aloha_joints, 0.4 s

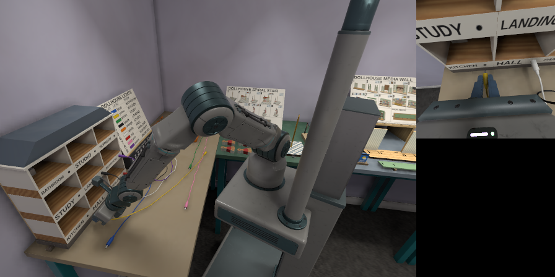R joints -77 52 -33 106 15 -9 26, 508 451 846, 65 26 -72, 38 -93 0, 11. Torso joints 515. Base. Camera -57 652 1426, 45 -75 -49, -86 -52 2
[-1.342, 0.909, -0.569, 1.851, 0.263, -0.161, 0.454, 0.10, 0.515, 0.000, 0.000, 0.000]

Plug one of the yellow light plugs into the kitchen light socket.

[-1.317, 0.931, -0.571, 1.794, 0.263, -0.134, 0.452, 0.00, 0.515, 0.000, 0.000, 0.000]
